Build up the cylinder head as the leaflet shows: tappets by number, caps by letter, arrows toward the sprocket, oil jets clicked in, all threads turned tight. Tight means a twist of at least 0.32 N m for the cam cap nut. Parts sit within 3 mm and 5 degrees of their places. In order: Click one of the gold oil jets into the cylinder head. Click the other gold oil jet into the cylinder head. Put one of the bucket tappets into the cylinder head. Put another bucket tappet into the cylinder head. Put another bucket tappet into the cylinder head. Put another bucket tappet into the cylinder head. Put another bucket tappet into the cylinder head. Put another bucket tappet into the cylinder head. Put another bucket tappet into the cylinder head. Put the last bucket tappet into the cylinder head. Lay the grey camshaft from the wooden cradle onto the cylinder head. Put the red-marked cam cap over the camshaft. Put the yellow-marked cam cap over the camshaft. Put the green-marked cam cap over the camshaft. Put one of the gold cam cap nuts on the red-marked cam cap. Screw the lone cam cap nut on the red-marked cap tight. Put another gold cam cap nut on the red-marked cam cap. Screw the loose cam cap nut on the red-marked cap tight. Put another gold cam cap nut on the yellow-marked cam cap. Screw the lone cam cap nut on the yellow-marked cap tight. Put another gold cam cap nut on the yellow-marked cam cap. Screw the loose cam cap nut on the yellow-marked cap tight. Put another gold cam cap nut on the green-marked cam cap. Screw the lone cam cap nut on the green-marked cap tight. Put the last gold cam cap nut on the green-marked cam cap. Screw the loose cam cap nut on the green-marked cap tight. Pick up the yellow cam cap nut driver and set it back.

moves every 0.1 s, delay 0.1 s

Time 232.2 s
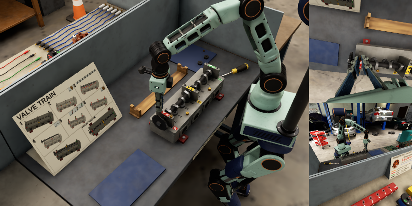C546 R503740477500600500524500597009e580638505

hold
R500501500500523500500
R500501500501546500500
R500501500501554500500
R500501500501555500500
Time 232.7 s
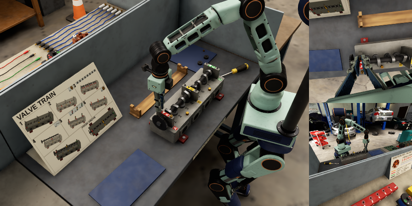C546 R503740477500600500571500570009e581637502

R499501500500555500500
R499501500500554500500
R499501500501554499500
R499501500501554499500
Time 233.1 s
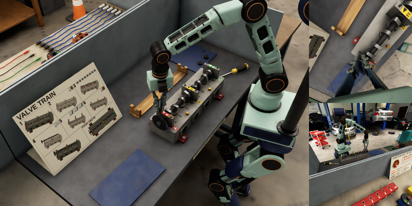C546 R503740477500600500600500504009e581637498

R499501500501554500500
R499501500501555501500
R499501500501555500500
R499501500500555500500
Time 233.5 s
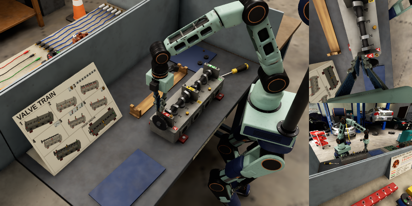C546 R504740477500600500570500429009e582637495

R499501500501554500500
R499501500501554500500
R498501500501555500500
R498501500501554500500
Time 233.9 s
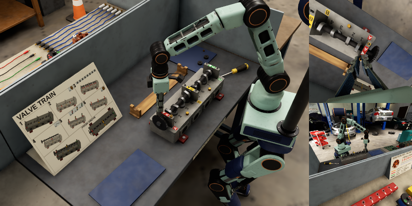C546 R504740477500600500493500400009e583637491

R498501500501554501500
R499500501501555501500
R499500501501554500500
R499500501501554500500
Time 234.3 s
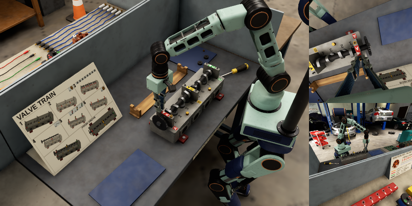C546 R504740477500600500422500438009e583637488

R499500501501555500500
R499500501501555500500
R499500501501556500500
R499500501501555500500
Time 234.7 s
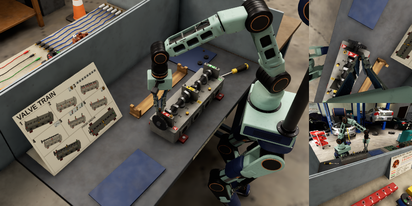C546 R503740477500600499401501516009e584637485

R499500501501555500500
R499500501502550500500
R499498501501532500500
R499497501
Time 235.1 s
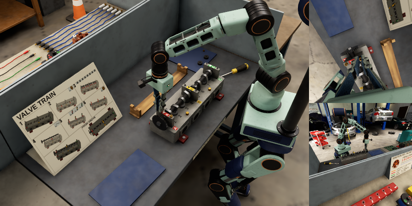C546 R503740477500600500440500580009e584638481

R499496501
hold
hold
R500499501500500501510
R500501501500498501507
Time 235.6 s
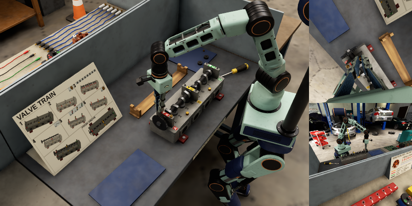C546 R503740477500600499444501583009e584638481

R500502501500488500500
R500502500500475500500
R500501499500461500500
R500500500500450500500
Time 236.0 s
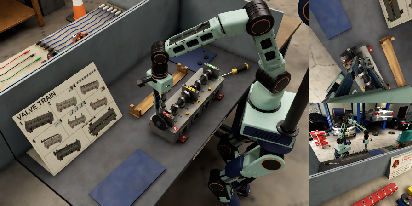C546 R503741477500600500424500565016e584637483

R500500500500446500500
R500500500499445500500
R500500500499445500500
R500500500500445500500
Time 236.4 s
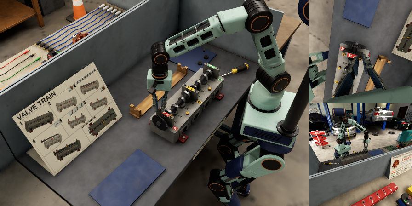C546 R503741477500600500401500490016e583637487

R500500499500445500500
R500500500499446500500e499500505
R500500500499445499500
R501500500500446500500
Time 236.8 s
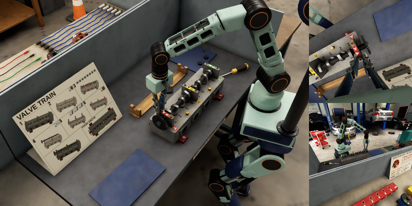C546 R503741477500600500442500419016e583637490

R500500500499446500500
R500500500499445500500
R500500500500445500500
R500500500500445500500
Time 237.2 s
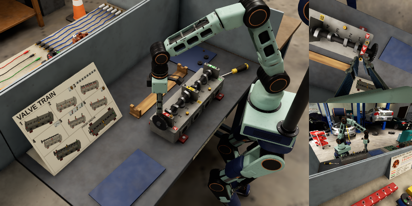C546 R503741477500600500521500402016e582637493

R500500500499445500500
R500500500499445500500
R500500500499445500500
R500500500500446500500
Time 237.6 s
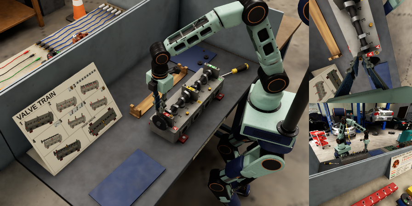C546 R503741477500600500587500450016e582637497

R500500500500445500500
R500500500499444500500
R500500500499445500500
R500500501500445500500
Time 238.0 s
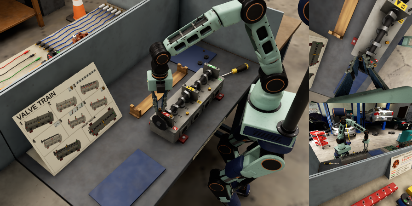C546 R503741477500600500595500532016e581638501

R500500500500446500500
R500500500499449500500
R500500500499469500500
hold
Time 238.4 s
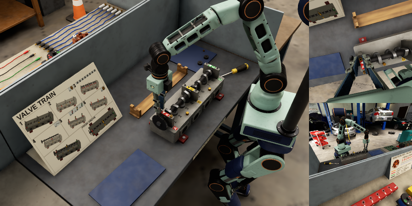C546 R503741477500600500547500588016e580638505

R500500500500499500500
R500500500500500500484
hold
R500500500
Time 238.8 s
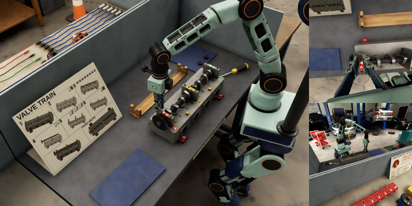C546 R503741477500600500543500590011e580638505

hold
hold
hold
R500500500500523500500
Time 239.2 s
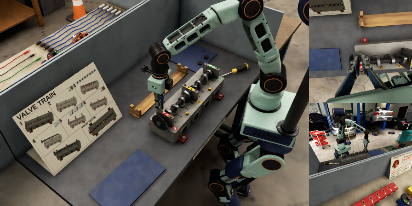C546 R503741477500600500543500590009e580638505

R500500500501547500500
R500500500501554500500
R500500500501554500500
R500500500501554500500
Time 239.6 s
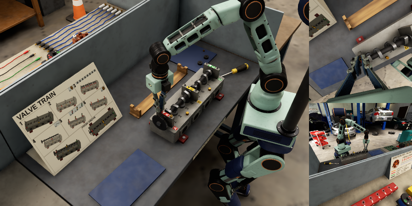C546 R503741477500600500590500544009e581637501

R499500500501555500500
R499500500501554500500
R499500500501555500500
R499500500500554500500
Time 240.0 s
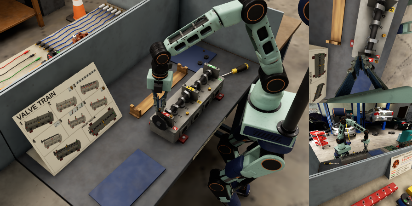C546 R504741477500600500589500454009e582637497

R499500500500555500500
R499500500501554500500
R499500500501555500500
R499500500501556500500
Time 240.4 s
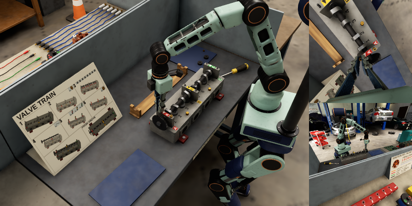C546 R504741477500600500536500407009e582637494

R499500500501556500500e502500488
R499500501501554500500
R499500501501555500500
R499500501501555500500
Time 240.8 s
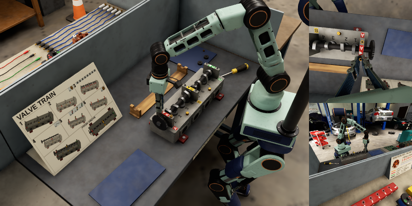C546 R504741477500600500454500411009e583637490

R499500501501555500500
R499500501501555500500
R499500501501555500500
R499500501502555500500
